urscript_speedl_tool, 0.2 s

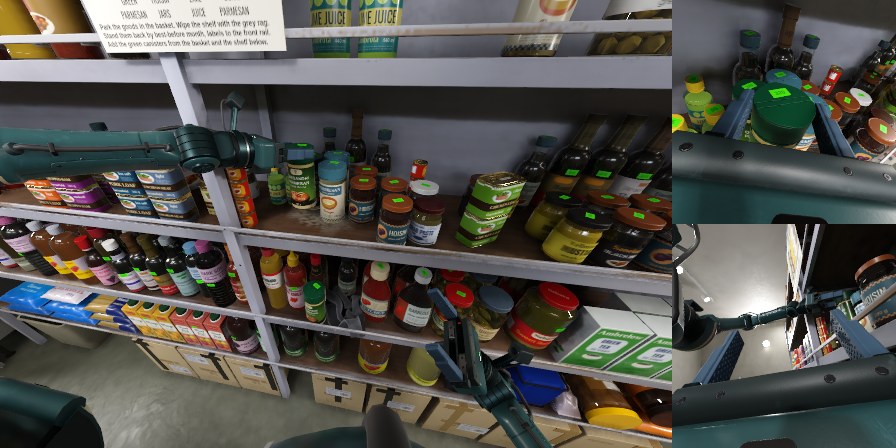R 171 356 221, -62 -75 24, 34 1 94, 100. L -88 158 522, 70 21 69, 70 -1 -71, 66. Base. Head 10 35. Camera 1439, 0 57 82, 100 0 0

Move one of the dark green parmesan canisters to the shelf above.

speedl(in_tool([0.000, 0.000, 0.000, 0.00, 0.00, 0.00]), a=5) # right
rq_move(23) # right
speedl(in_tool([-0.002, 0.069, -0.059, 0.12, 0.02, -0.06]), a=5) # left
rq_move(124) # left
set_base([0.000, 0.000, 0.00])
set_head([0.00, 0.00])
